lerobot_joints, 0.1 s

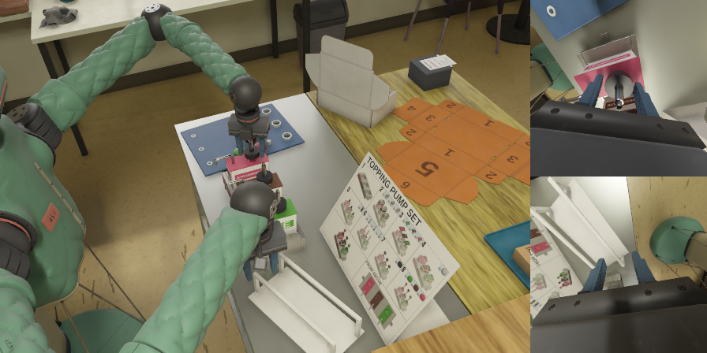R joints 119 61 -108 121 -75 90 -42, 640 -300 201, 0 0 -100, -99 -17 0, 46. L joints 106 48 -100 117 100 -87 137, 681 177 141, 0 0 -100, 94 -35 0, 54. Torso joints 525. Camera 597 -959 1082, 8 73 -68, 99 -16 -6
{"right_j1.pos": 119.3, "right_j2.pos": 61.3, "right_j3.pos": -108.1, "right_j4.pos": 120.8, "right_j5.pos": -74.7, "right_j6.pos": 89.6, "right_j7.pos": -42.3, "right_grip.pos": 42, "left_j1.pos": 106.1, "left_j2.pos": 48.3, "left_j3.pos": -100.4, "left_j4.pos": 116.6, "left_j5.pos": 99.9, "left_j6.pos": -86.9, "left_j7.pos": 136.6, "left_grip.pos": 49, "t1.pos": 525.1}

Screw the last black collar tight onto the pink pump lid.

{"right_j1.pos": 119.3, "right_j2.pos": 61.3, "right_j3.pos": -108.1, "right_j4.pos": 120.8, "right_j5.pos": -74.7, "right_j6.pos": 89.6, "right_j7.pos": -42.3, "right_grip.pos": 42, "left_j1.pos": 107.5, "left_j2.pos": 48.2, "left_j3.pos": -101.9, "left_j4.pos": 116.6, "left_j5.pos": 100.6, "left_j6.pos": -85.9, "left_j7.pos": 161.4, "left_grip.pos": 49, "t1.pos": 524.4}
